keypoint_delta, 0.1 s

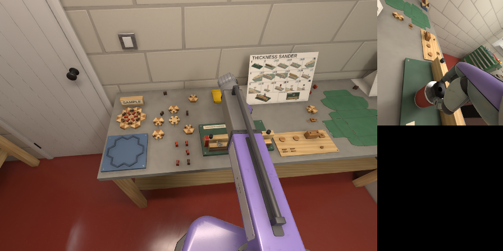R 274 702 579, 0 100 0, 84 0 -54, 13, tips 9 25 121, 14 74 123, 7 32 70, -8 29 64, -17 31 56. Base. Camera 828, 0 80 60, 100 0 0

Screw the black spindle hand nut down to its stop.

R499500501494500497508500504t501500500i500498500m500500501r501500500l500500502 B500500500
